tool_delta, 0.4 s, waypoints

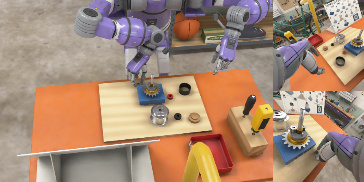R 35 1085 1011, 8 99 -11, -81 0 -58, 12, tips 15 28 125, 15 66 126, 7 43 74, -10 40 66. L 346 960 990, -25 97 2, 7 0 100, 34, tips 15 -13 124, 15 -80 125, 6 -44 74, -10 -40 65. Camera 1119, 2 75 66, 100 -2 0

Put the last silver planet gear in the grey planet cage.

R501500504500500500489t500510499i501489499m500500500r500500499 L500500500500500500501t500500500i500500500m500501499r500500499
